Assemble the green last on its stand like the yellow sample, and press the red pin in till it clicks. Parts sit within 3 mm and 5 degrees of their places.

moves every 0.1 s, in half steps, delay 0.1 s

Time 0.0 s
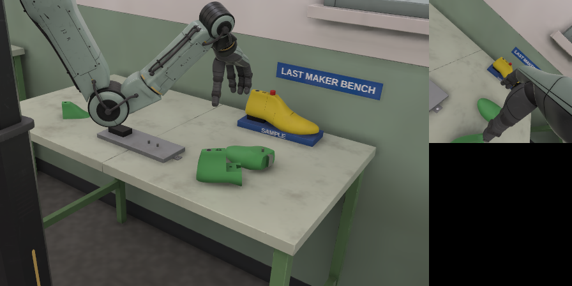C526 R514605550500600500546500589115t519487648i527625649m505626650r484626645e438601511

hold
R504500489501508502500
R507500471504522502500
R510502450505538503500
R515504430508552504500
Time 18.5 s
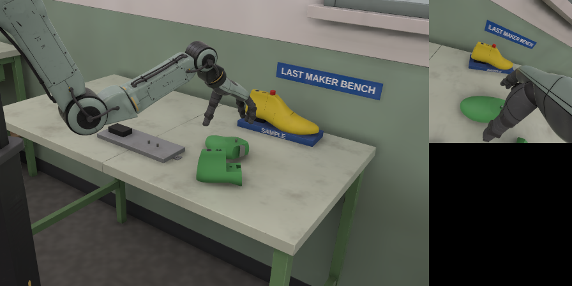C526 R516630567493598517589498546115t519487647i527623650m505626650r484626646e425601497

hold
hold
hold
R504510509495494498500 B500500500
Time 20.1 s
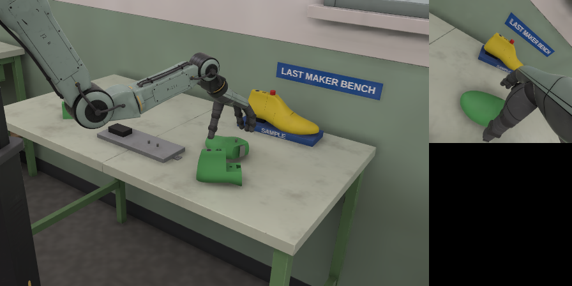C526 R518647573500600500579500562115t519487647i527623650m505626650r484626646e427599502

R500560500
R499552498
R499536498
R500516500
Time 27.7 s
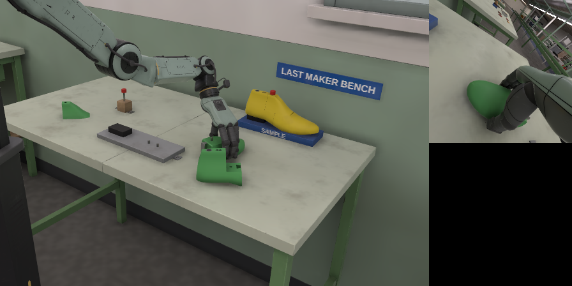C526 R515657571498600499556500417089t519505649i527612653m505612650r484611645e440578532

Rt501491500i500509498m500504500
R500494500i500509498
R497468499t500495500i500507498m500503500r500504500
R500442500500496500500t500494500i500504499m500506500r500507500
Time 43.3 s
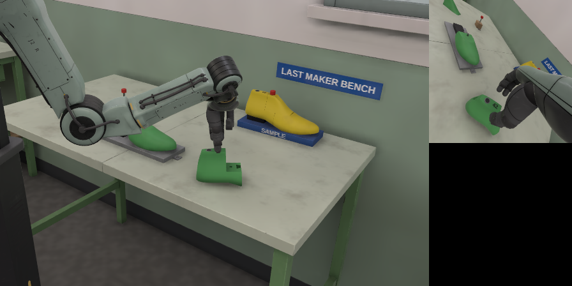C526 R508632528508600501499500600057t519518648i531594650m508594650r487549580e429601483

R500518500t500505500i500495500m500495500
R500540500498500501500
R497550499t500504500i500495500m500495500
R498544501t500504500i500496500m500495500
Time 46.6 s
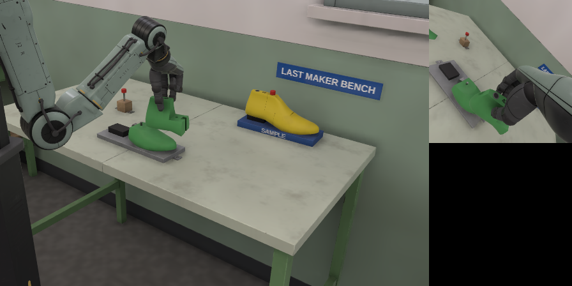C526 R463616564503600498533501594028t520529648i531576650m508576650r487551567e404608488

R419482569503516501500
R419486569503516501500
R418492569502518504500
R418496569502518504500
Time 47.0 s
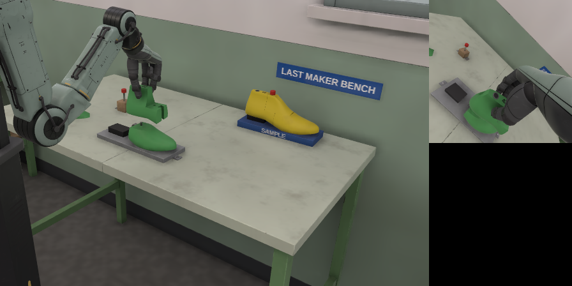C526 R445613580502600498546500589028t520529648i531576650m508576650r487551567e400608492

R420506566502518504500m498480490
R423518562504518503500
R440530546504512503500
R469538523501506502500
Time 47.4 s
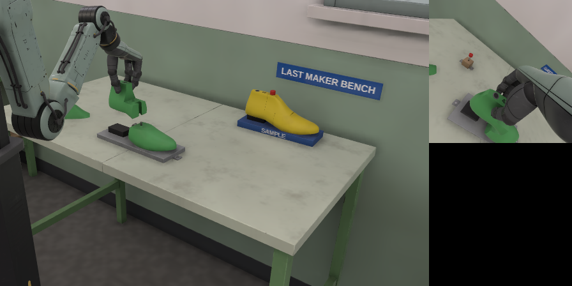C526 R429618593500600499556500583028t520529648i531576650m507576650r487551567e397607496

R492532506
R500514500
hold
hold
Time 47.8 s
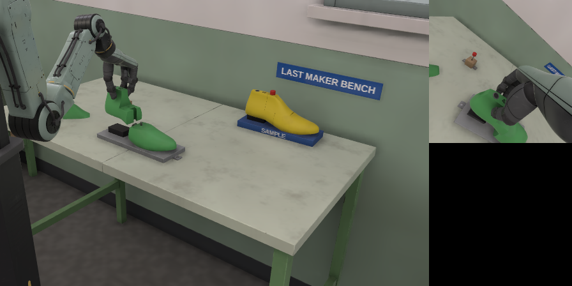C526 R427622594500600499557501582028t520529648i531576650m507576649r487551567e396607495

hold
R501500497
R503504496
R503506496502500499500
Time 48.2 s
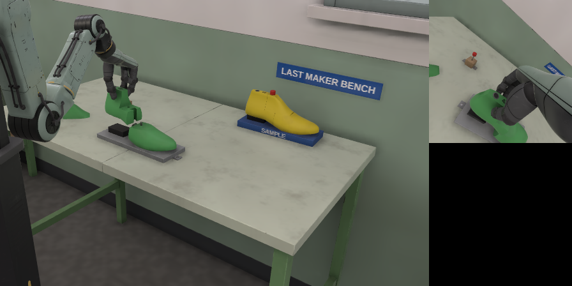C526 R428623594500600499557501582028t520529648i531576650m507576649r487551567e396608494

R503508496502498499500
R501508497
R499508498
R499508498
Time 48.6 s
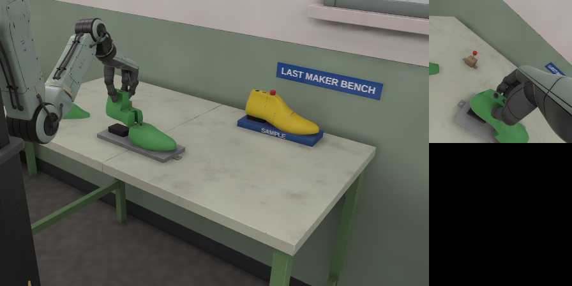C526 R428625593500600500557500582028t520529648i531576650m507576649r487551567e395608492

R500508500
R500508500
R500508500
R500508500
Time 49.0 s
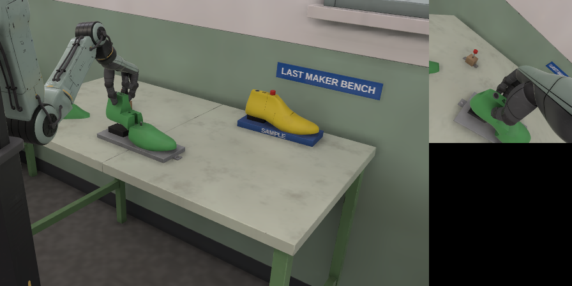C526 R428627593500600500557500582028t520529648i531576650m507576649r487551567e395608491

R502506499
R502506499
R500506500
R500508500
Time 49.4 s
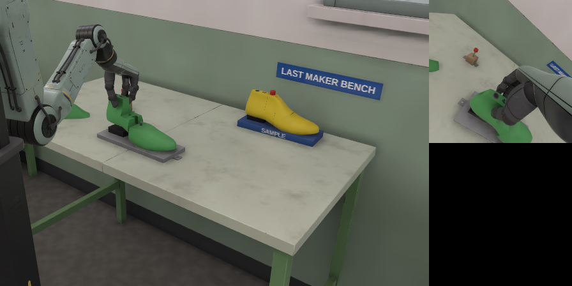C526 R428629593500600500557500582028t520529648i531576650m507576649r487551567e395608490

R500508500
R499508498t503538486
R499508498
R502510499
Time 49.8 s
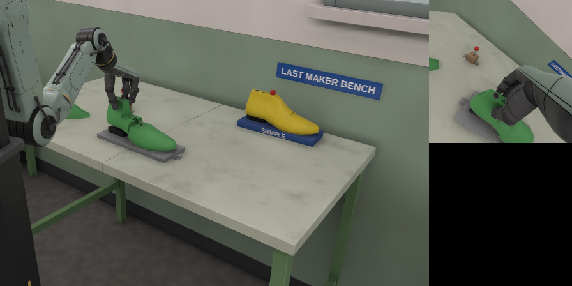C526 R428632593500600500557500582028t520529648i531576650m507576649r487551567e395608489

R502508499
R500508500
R500508500
R500508500
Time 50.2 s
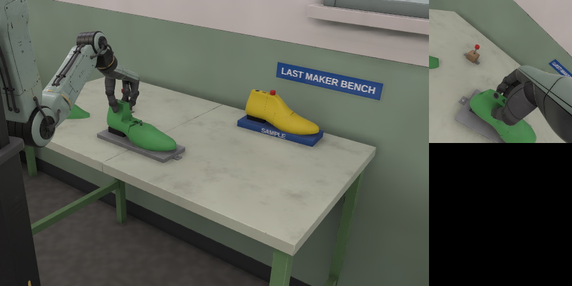C526 R428634593500600500557500582028t520529648i531576650m507576649r487551567e394608488

R500506500
R499504498
hold
hold
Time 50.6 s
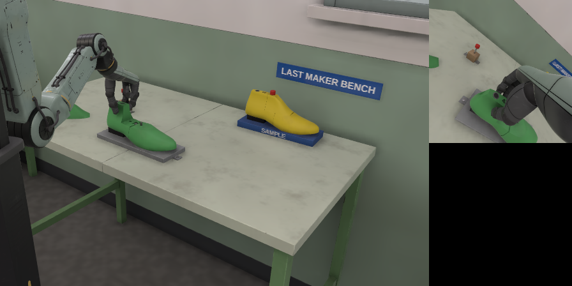C526 R428635593500600500557500582028t520529648i531576650m507576649r487551567e394608488

R500502500t501531491i497485495m500484493
Rt500512498i499494499m500494498
Rt500499500i501500500m500501500
Ri501501500
Rm500501500
Rt500500499i500501500m500501500
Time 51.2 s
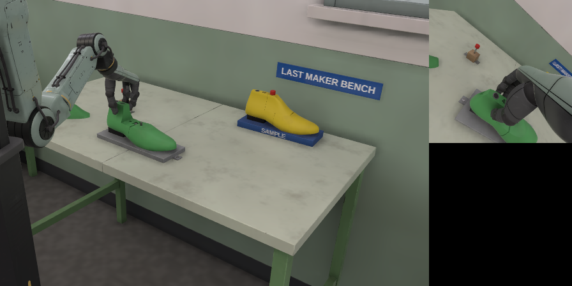C526 R428635593500600500557500582032t520527649i531578650m507578650r487551567e394608488

Rt500498500i500503500m500502500
Rt500496500i499507500m500506500r500499503
R500498500t500498500r500498505
R502474499t500498500i499507500m501507500r500499506
R502450499500498500500t500496500i500507500m501508500r500499507
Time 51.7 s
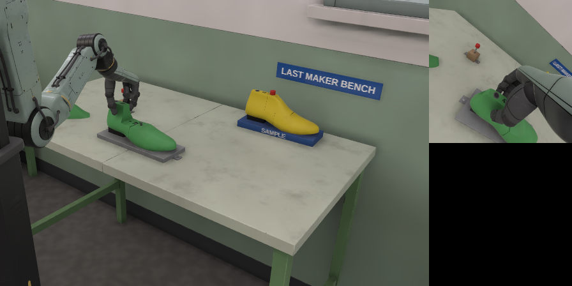C526 R428633593500600500557500582042t519524648i530585650m507584650r487550572e394608488

R492438506500494500500t500493500i500509500m501510500r500499506
R477440517500490500500t500491500i500510500m501510500r500499505
R450456539498478501500t500491500i500510500m500509500r500499503
R425476557498468501500t500495500m500506500
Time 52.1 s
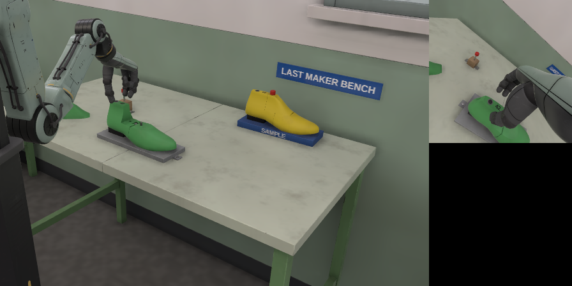C526 R425622596500600501551499586060t519516648i530595650m508595650r487549578e396607496

R413496565500466500500i500503500r500500501
R407512566500464500500
R406520564501466502500
R408524563501466502500
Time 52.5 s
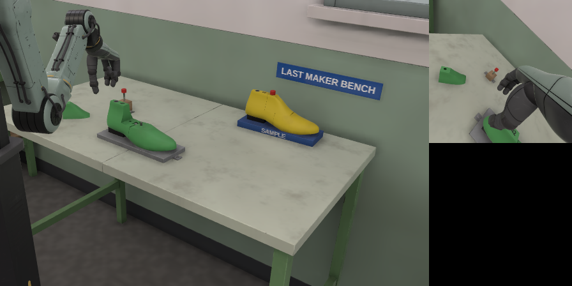C526 R405622610501600499527500596068t519513648i531600650m508599650r487549579e394605505

R411528564501466502500
R410530567501466502500
R412536566503464501500
R415542564503462501500
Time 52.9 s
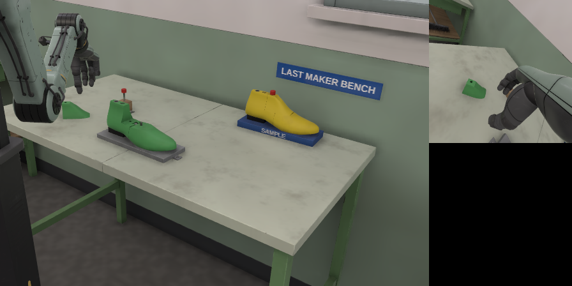C526 R385628624501600499501501600068t519513648i531600650m508599650r487549579e390601516

R427550556502466504500
R442554547502472504500
R466552527503482501500
R489542510
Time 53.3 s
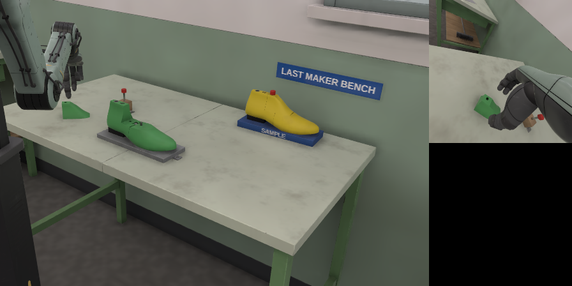C526 R370639635501600498477502597068t519513648i531600650m508600650r487549580e388598524

R500526500
hold
hold
hold
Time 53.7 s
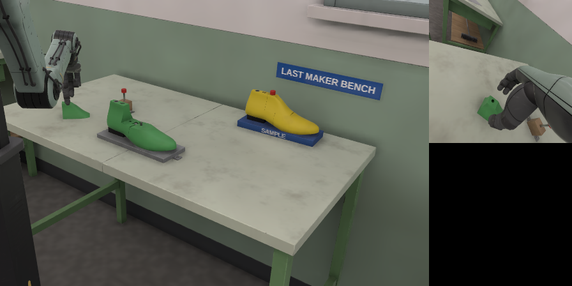C526 R370643636501600500476501597068t519513648i531600650m508600650r487549579e388598523

R503526501t500503500i500499500m500498500
R504552503503500501500t500506500i500495500m500495500
R502556504t500506500
R501544502t500505500i500495500m500495500
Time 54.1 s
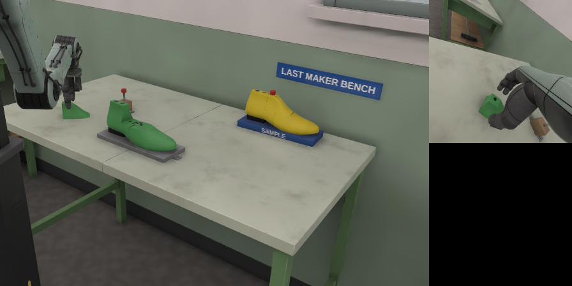C526 R370650636500600500476500597061t519516648i531597650m508596650r487549580e388598522

R500524500t500504500i500495500m500495500
R499508498t500503500i500495500m500495500
Rt500503500i500495500m500495500
Rt500503500i500494500m500495500
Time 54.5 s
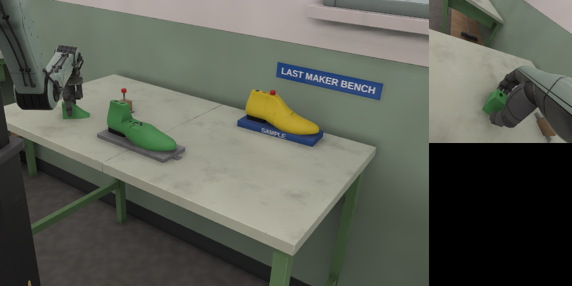C526 R370655636500600501476499597050t520521648i531590650m508590650r487549579e388599522

Rt500504500i500494500m500495500
Ri500494500m500495500
Rt500504500i500494500m500499500
Rt500499500i500494500
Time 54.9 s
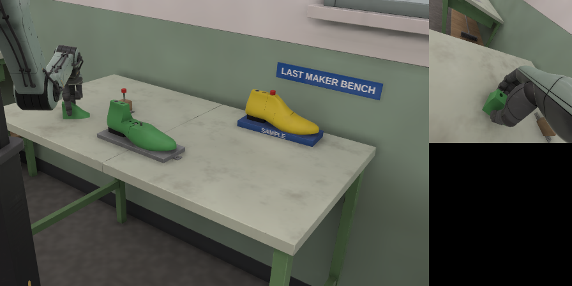C526 R370655636500600501476499597042t520524649i531584650m508586650r487549579e388599522

Rt500506499i500496499m500496499
Rt502521495i499490497m500489496r500500497
Rt503536490i498485495m500483494r500500496
Rt504540487i498482494m499482493
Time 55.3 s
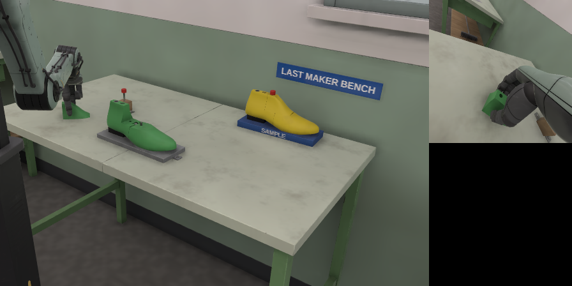C526 R370655636500600501476499597038t520525648i531581650m508584649r487549577e388599522

Ri498481494m499481493r500500497
Rr500500497
R500496500r500500497
R499472503r500501497
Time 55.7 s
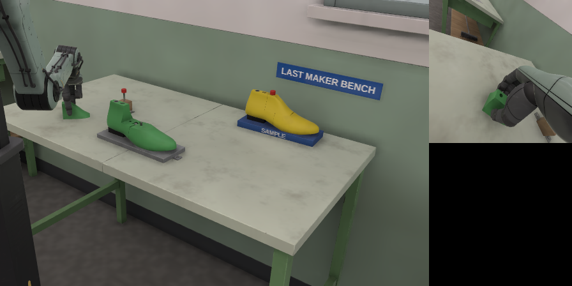C526 R370655636500600501476499597037t519526648i531581650m508584649r487549574e388599522

R501444502r500501497
R517426490500508500500
R542422472498518501500r500501497
R562428458498524501500
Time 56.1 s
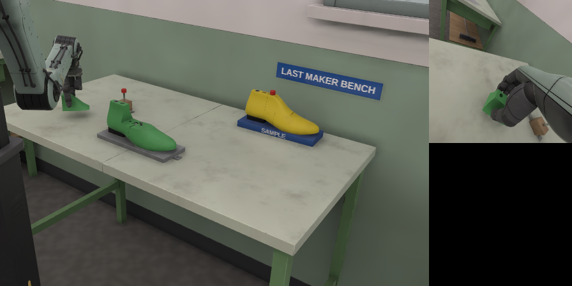C526 R373642635500600501480499598037t519526648i531581650m508584649r487550570e389600520

R574438450498528501500
R580446445497528499500r500501498
R582450444499528498500
R582452444499528498500
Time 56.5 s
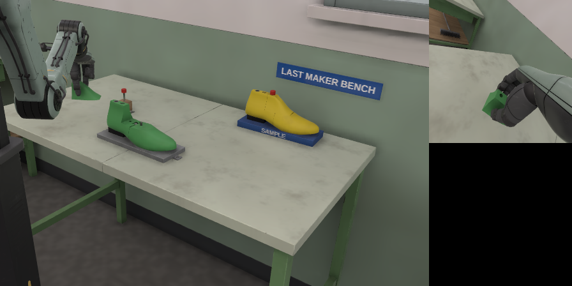C526 R389629624499600501501499600037t519526648i531581650m508584649r487551568e393603511

R584454443497528499500
R586456442497526499500
R586458442497526499500
R586456442497528499500
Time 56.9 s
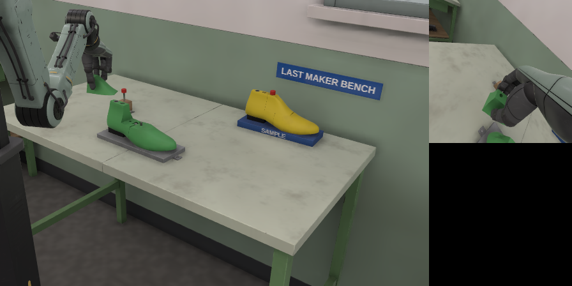C526 R408618611500600502521498598037t519526648i531581650m508584649r487551567e396605505

R585458440497528499500
R586462438497528499500
R586464438497526499500
R579472439497526499500t505539487i497481494
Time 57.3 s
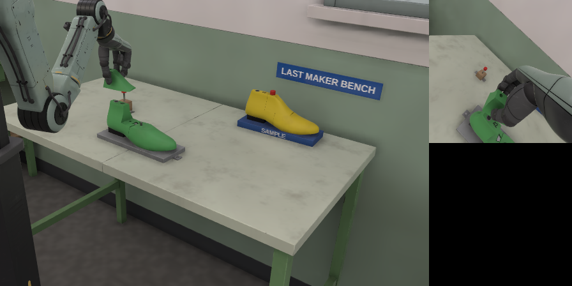C526 R426609598500600502541499591037t519526648i531581650m508584649r487551567e400605503

R571486440497524499500
R552526451497520499500
R530566464497514499500
R512592479499508498500
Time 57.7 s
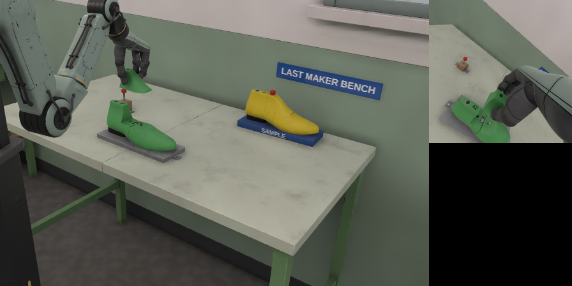C526 R440611587499600501556500583037t520526648i531581650m508584649r487551567e399607495

R504596489499504498500
R502580495
R502554499
R500526500
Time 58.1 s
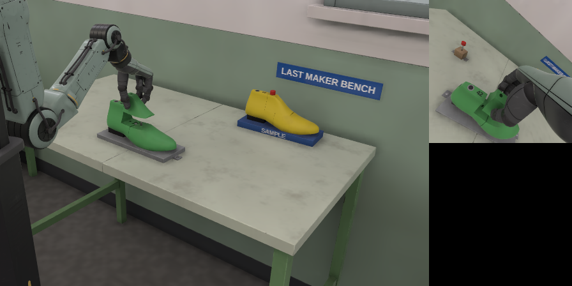C526 R441630584500600500558500582037t520526648i531581650m508584649r487551567e395609486

R500508500
hold
R500500500
hold
R496502500
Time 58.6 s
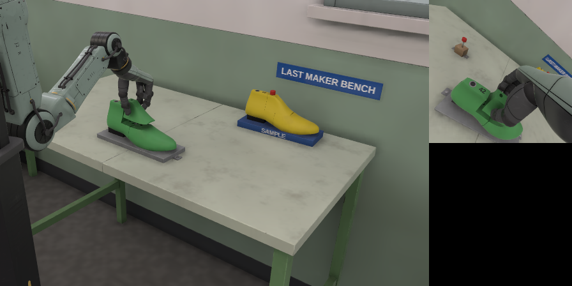C526 R441632585500600500558500582037t520526648i531581650m508584649r487551567e395609485

R492506502499500498500
R492506502
R493506503
R495508503
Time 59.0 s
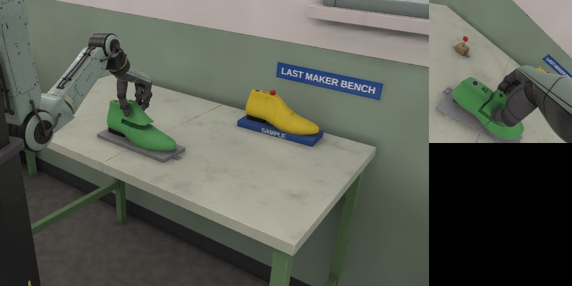C526 R440633585501600500558500582037t520526648i531581650m508584649r487551567e394609484

R498510501
R500508500
R500508500
R500508500
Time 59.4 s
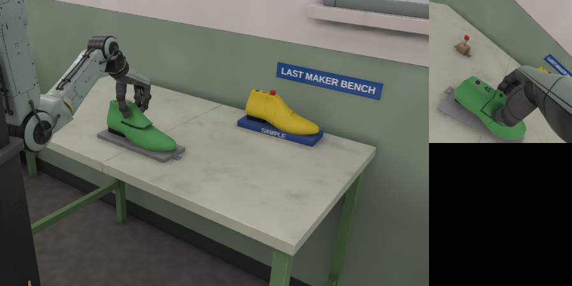C526 R439635585501600500558500582037t520526648i531581650m508584649r487551567e394609484

R500510500
R499510498
R499508498
hold
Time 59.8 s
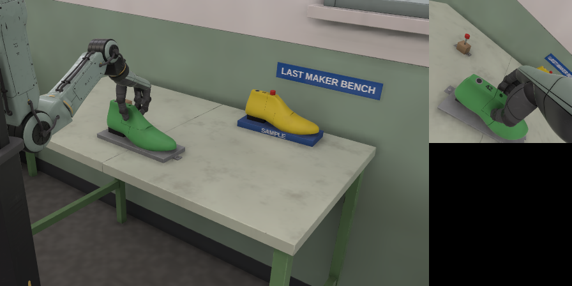C526 R439637585501600500558500582037t520526648i531581650m508584649r487551567e394609483

hold
Rt502520495i499490497m499491497
R500502500t501500500i500499500m500499500
Rt500499500i500501500m500501500
hold
Rt500501500i500501500m500501500
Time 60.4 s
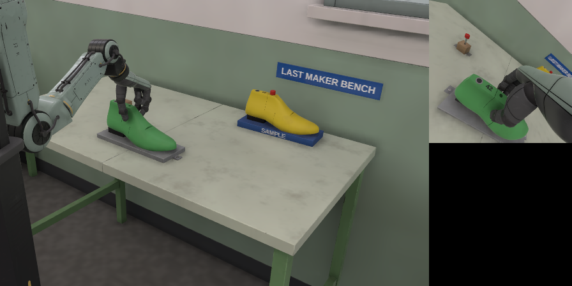C526 R439637585501600500558500582042t520523648i531583650m508586649r487551567e394609483

Rt500500499i500501500m500501500
Rt500496500i500505500m500505500r500500501
Ri500508500m500507500r500498506
R500496500t500499501i500505500m500503500r500497507
R499472498t500503500i500501500m500499500r500497508
R500448500i500498500m500497500r500499506
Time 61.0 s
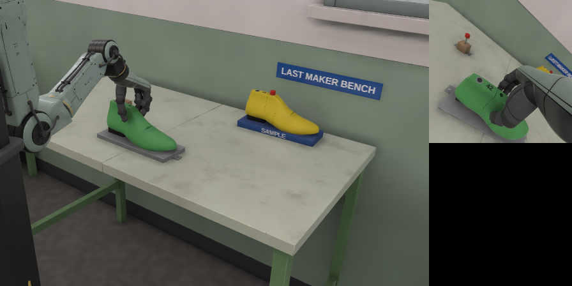C526 R439636585501600500558500582051t520521649i531590650m508591650r487549573e394609483

R499434507500498500500r500500505
R495434522500494500500
R484448556498490501500t499501500r500500502
R475464589498484501500
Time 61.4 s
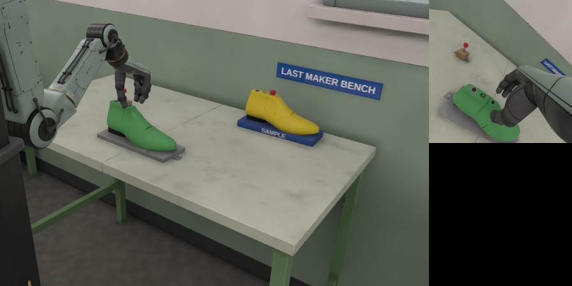C526 R438622588501600500555499583046t520523648i531588650m508589650r487548579e398607493

R470480607498480501500
R466490611500480500500
R463496610503480501500
R465500609503480501500
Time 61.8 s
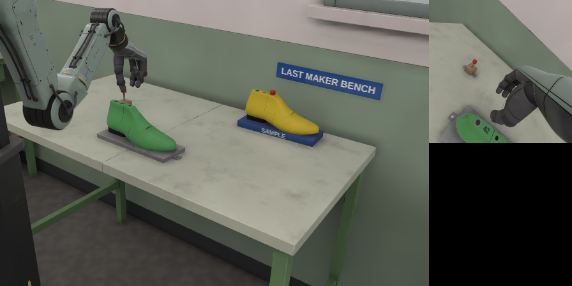C526 R431619612501600499543501590045t519524648i531588650m508589650r487548580e401602513

R466504611503480501500
R466508611503480501500
R469514607503480501500
R471520604503482501500
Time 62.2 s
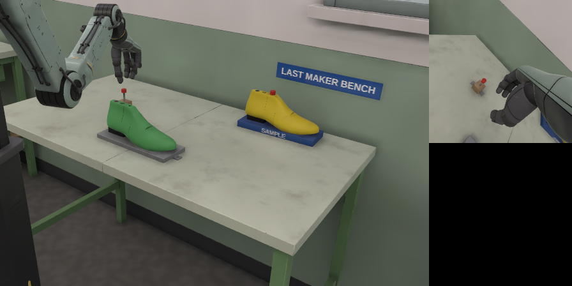C526 R423620636500600499528501596045t519524648i531588650m508589650r487548580e402593530

R477532592503484501500
R481542577504486500500
R489546547504492500500
R495542518504496500500
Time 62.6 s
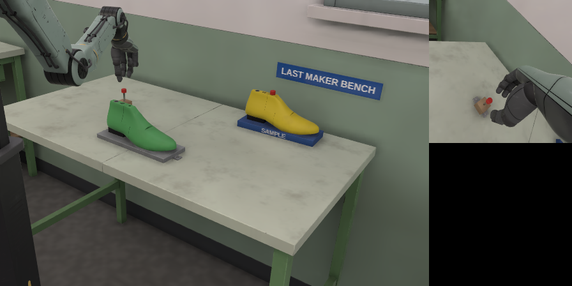C526 R418627655500600498517502599045t519524648i531588650m508589650r487548580e403585542

R501526502
R501510497
hold
hold
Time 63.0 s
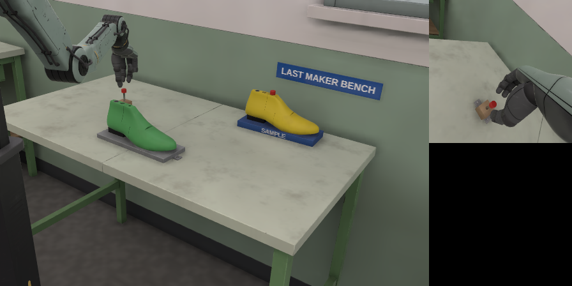C526 R418632656500600500516500599045t519524648i531588650m508589650r487548580e403585541

hold
hold
R504516498t500502500i500497500m500497500
R504532500t500504500i500495500m500496500
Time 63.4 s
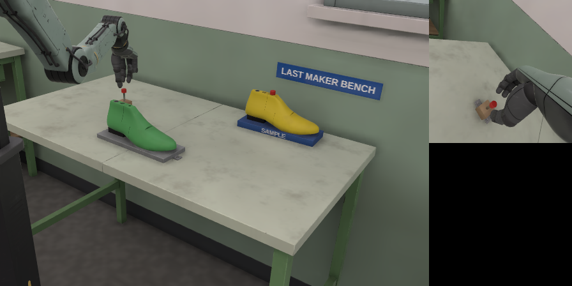C526 R418632656500600500516500599045t519524648i531588650m508588650r487548580e403586541

R503534501i500495500m500496500
R501526502t500504500i500495500m500496500
R500516500t500503500i500495500m500496500
Rt500503500i500495500m500496500
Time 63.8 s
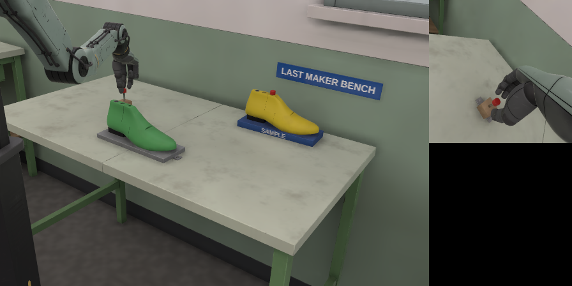C526 R418639656500600500516500599035t519528648i531582650m508583650r487548580e403586541

Rt500504500i500495500m500496500
Rt500504500i500495500m500496500
Rt500504500i500494500m500496500
Rt500504500i500494500m500496500
